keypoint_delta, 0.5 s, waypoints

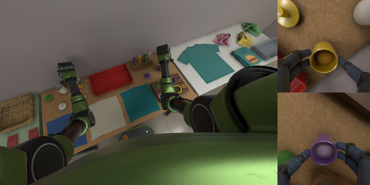R 201 736 605, 0 100 0, -52 0 -86, 51, tips 0 -35 145, 12 33 147, -12 33 147. L -511 737 431, 0 100 0, -90 0 44, 53, tips 0 36 146, 12 -34 147, -12 -34 147. Base. Camera 795, 0 91 42, 100 0 0

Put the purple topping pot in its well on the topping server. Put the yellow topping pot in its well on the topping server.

R500500500490500484509500515t500516497i500489498m500489498 L501500500516499492482499508t500489498i500508499m500509499 B500500500
